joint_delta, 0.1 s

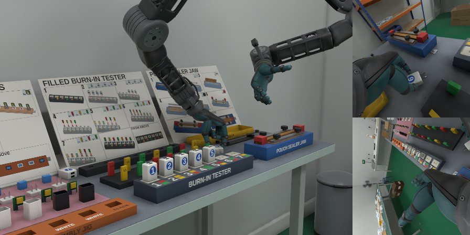R joints -53 16 -16 126 63 -88 18, -13 -20 257, -84 54 2, 38 62 -68, 96, tips 15 -12 123, 21 106 124, 4 106 125, -13 107 122. L joints 41 13 -106 74 -89 48 107, 195 -32 22, -16 13 -98, 63 78 0, 14, tips 15 -27 124, 15 -68 125, 7 -44 67, -10 -40 60. Torso joints 594. Base. Camera -470 1259 391, 53 -83 -18, -84 -54 0

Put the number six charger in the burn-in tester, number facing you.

Rt500500500i500500500m500500500r500500500 L507506499516496501512486t506458479i508543477m500500498r500500498 B500500500
